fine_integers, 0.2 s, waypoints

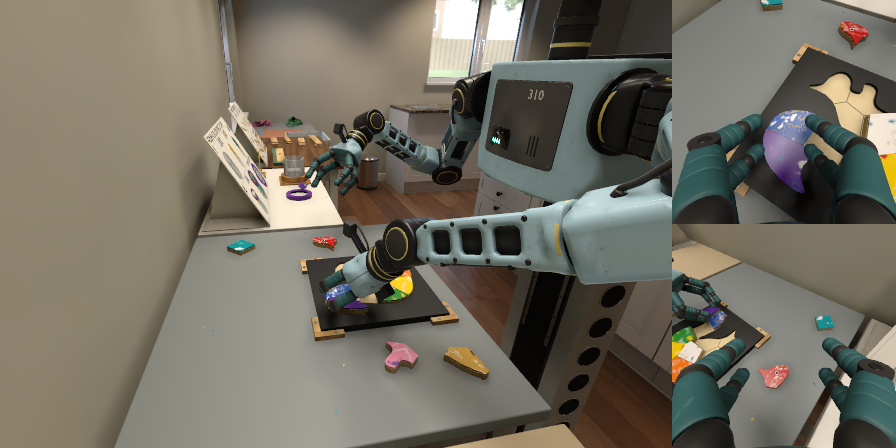R 448 -245 161, 63 53 -57, 64 -77 0, 79, tips 19 -48 131, 19 48 131, -19 48 131, -19 -48 131. L 468 66 45, 34 -59 -73, -87 -50 1, 43, tips 19 29 131, 19 -30 131, -19 -29 131, -19 31 131. Base. Camera 579 593 422, -17 -90 -41, -98 18 1
44756,-24503,16051,-23815,-8697,-12437,7946,1858,-4770,13123,1857,4796,13113,-1857,4773,13067,-1857,-4789,13114,46787,6570,4524,22724,-13103,8875,4306,1857,2941,13107,1857,-2985,13085,-1857,-2933,13059,-1857,3062,13122,0,0,0

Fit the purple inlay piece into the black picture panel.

44750,-24499,16058,-23813,-8696,-12438,7986,1858,-4763,13109,1857,4764,13100,-1857,4802,13065,-1857,-4845,13097,46839,6564,4503,22725,-13106,8875,4311,1857,2952,13109,1857,-3004,13089,-1857,-1977,12825,-1857,1962,12943,-21,-17,0
